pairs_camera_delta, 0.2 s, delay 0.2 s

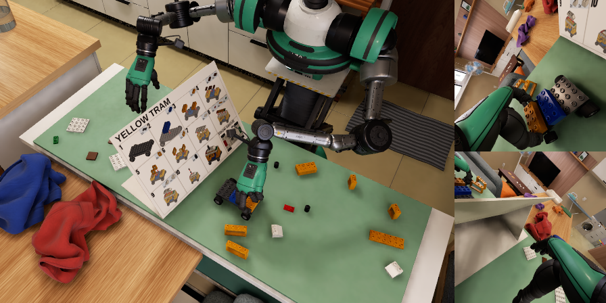R -251 -173 1199, 0 62 79, -31 75 -59, 96, tips 15 -12 123, 21 106 124, 4 106 125, -13 107 122, -28 104 102. L 74 143 1102, 24 70 67, 54 -67 51, 57, tips 15 -8 124, 24 -81 126, 6 -81 125, -10 -43 56, -22 -42 51. Base. Camera 1017, 0 -62 -78

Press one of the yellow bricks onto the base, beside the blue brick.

R: position x=+0 y=+0 z=+0 thumb thumb_x=+0 thumb_y=+0 thumb_z=+0 index index_x=+0 index_y=+0 index_z=+0 ring ring_x=+0 ring_y=+0 ring_z=+0 little little_x=+0 little_y=+0 little_z=+0 | L: position x=+0 y=-1 z=+0 rotation rx=+0.1 ry=+0.1 rz=+0.0 grip=+2 thumb thumb_x=+0 thumb_y=+1 thumb_z=+0 index index_x=+0 index_y=-1 index_z=+0 middle middle_x=+0 middle_y=-1 middle_z=+0 ring ring_x=+0 ring_y=+0 ring_z=+0 little little_x=+1 little_y=+1 little_z=+1 | base forward=+0 left=+0 turn_left=+0.0
